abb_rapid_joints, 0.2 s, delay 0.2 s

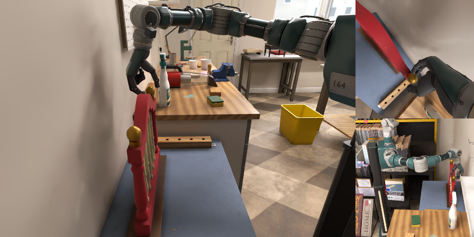R joints 109 54 -107 80 94 -84 21, 570 -319 1094, -47 -9 -88, 88 1 -47, 39, tips 15 20 125, 23 73 125, 6 74 125, -10 41 66, -22 39 59. Torso joints 744. Base. Camera 653 389 1295, -23 -88 -41, -97 25 -1
MoveAbsJ [108.9,53.8,-106.5,79.8,93.6,-84.1,21.5], vmax, fine, tool0;
g_MoveTo 38.5;
Set_thumb [15.3,20.1,124.7];
Set_index [23.5,73.3,125.4];
Set_middle [6.0,74.0,125.2];
Set_ring [-9.9,40.5,65.7];
Set_little [-21.7,38.9,59.0];
Set_torso [744.0];
Set_base [0.0,0.0,0.0];

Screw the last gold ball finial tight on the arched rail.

MoveAbsJ [106.4,54.2,-102.6,80.1,100.1,-83.1,-32.1], vmax, fine, tool0;
g_MoveTo 38.6;
Set_thumb [15.4,20.1,124.7];
Set_index [23.4,73.3,125.4];
Set_middle [6.0,73.8,125.1];
Set_ring [-9.9,40.5,65.9];
Set_little [-20.7,38.9,60.0];
Set_base [0.0,0.1,0.0];
